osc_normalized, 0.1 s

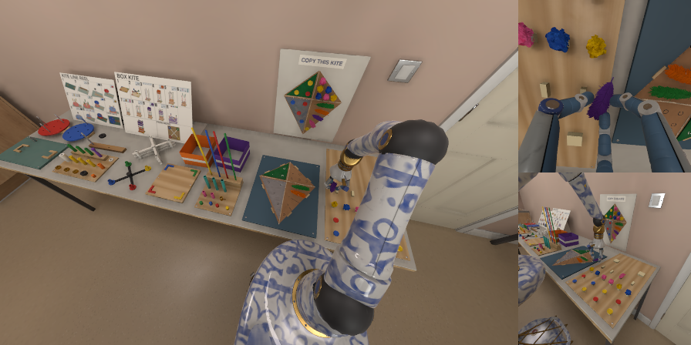R 540 -59 812, 1 1 -100, 36 93 1, 26, tips 0 -26 147, 15 8 146, -18 10 146. Base. Camera 12 170 1520, 58 15 -80, 25 -97 0

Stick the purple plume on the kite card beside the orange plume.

[-0.041, 0.073, 0.002, -0.003, 0.005, -0.193, 0.84, 0.000, 0.000, 0.000, 0.000, 0.000, 0.000, 0.000, 0.000, 0.000, 0.000, 0.000, 0.000]
